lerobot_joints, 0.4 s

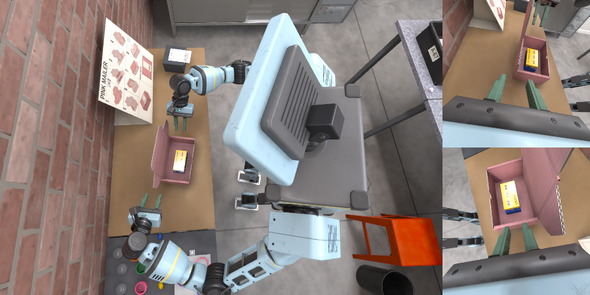R joints 58 34 -37 98 79 -86 130, 488 -139 122, -1 60 -80, 100 2 0, 25. L joints 62 38 -36 82 100 -80 114, 541 185 152, 2 -80 -60, -100 -2 0, 43. Torso joints 470. Base. Camera 309 223 1092, -2 -29 -96, -99 -12 6
{"right_j1.pos": 57.6, "right_j2.pos": 34.0, "right_j3.pos": -36.9, "right_j4.pos": 97.6, "right_j5.pos": 79.4, "right_j6.pos": -86.3, "right_j7.pos": 130.2, "right_grip.pos": 23, "left_j1.pos": 62.0, "left_j2.pos": 38.1, "left_j3.pos": -36.1, "left_j4.pos": 81.6, "left_j5.pos": 99.8, "left_j6.pos": -79.5, "left_j7.pos": 114.3, "left_grip.pos": 39, "t1.pos": 470.2, "forward.pos": 0.0, "left.pos": 0.0, "turn_left.pos": 0.0}

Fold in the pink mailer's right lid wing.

{"right_j1.pos": 53.2, "right_j2.pos": 36.9, "right_j3.pos": -27.6, "right_j4.pos": 87.2, "right_j5.pos": 93.8, "right_j6.pos": -84.6, "right_j7.pos": 113.7, "right_grip.pos": 23, "left_j1.pos": 62.9, "left_j2.pos": 31.6, "left_j3.pos": -39.6, "left_j4.pos": 83.2, "left_j5.pos": 94.3, "left_j6.pos": -75.2, "left_j7.pos": 120.1, "left_grip.pos": 39, "t1.pos": 470.1, "forward.pos": -0.1, "left.pos": 0.0, "turn_left.pos": 0.0}
